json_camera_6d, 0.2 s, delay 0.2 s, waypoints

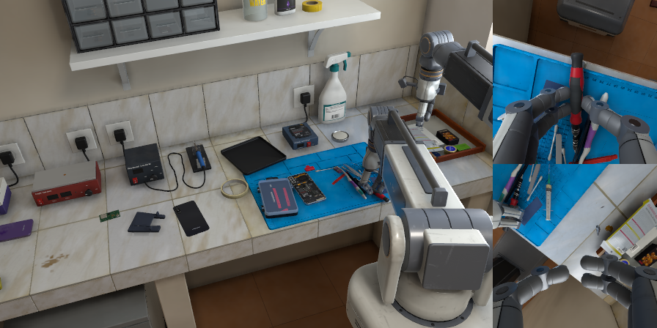R 524 -125 1330, 7 81 58, 48 -54 69, 12, tips 0 -15 130, 12 14 131, -12 14 131. L 387 75 1346, 8 82 56, -87 34 -36, 10, tips 0 16 145, 12 -12 145, -12 -10 147. Camera 896, -7 -81 -59
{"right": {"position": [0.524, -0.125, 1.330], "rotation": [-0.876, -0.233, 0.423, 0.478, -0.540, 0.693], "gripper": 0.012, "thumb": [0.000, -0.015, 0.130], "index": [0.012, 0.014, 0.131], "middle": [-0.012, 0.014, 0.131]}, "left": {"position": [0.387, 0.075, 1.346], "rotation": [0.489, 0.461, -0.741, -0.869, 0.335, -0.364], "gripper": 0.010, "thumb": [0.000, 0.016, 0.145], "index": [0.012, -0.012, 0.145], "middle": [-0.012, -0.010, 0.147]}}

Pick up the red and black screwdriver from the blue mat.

{"right": {"position": [0.525, -0.125, 1.331], "rotation": [-0.876, -0.232, 0.423, 0.478, -0.540, 0.693], "gripper": 0.065, "thumb": [0.000, -0.049, 0.148], "index": [0.012, 0.050, 0.149], "middle": [-0.012, 0.051, 0.149]}, "left": {"position": [0.386, 0.077, 1.347], "rotation": [0.490, 0.458, -0.742, -0.868, 0.333, -0.368], "gripper": 0.000, "thumb": [0.000, -0.003, 0.136], "index": [0.012, 0.000, 0.141], "middle": [-0.012, 0.008, 0.138]}}
